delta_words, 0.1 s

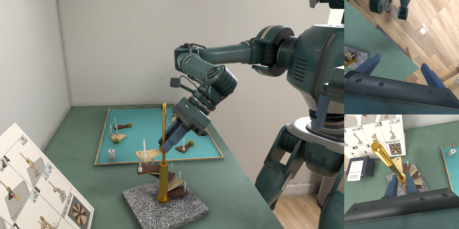R -11 310 579, -64 74 -20, -29 0 96, 22. L 353 212 453, 0 100 0, 63 0 -78, 110. Base. Camera 504, 1 37 93, 100 -2 0

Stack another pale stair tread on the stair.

R left 1 down 14 tipaway 0 close 22 L right 0 B500500500
